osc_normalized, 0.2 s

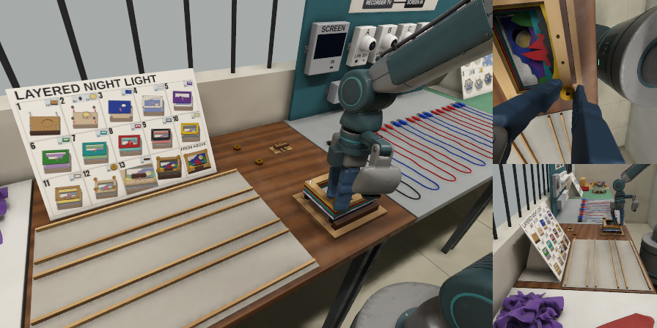R 314 79 86, -15 2 -99, -98 13 15, 24. Base. Camera -65 399 503, 78 -21 -59, -22 -97 5

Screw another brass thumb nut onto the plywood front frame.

[0.016, 0.031, -0.006, -0.004, -0.002, -0.709, 0.99, 0.000, 0.000, 0.000]
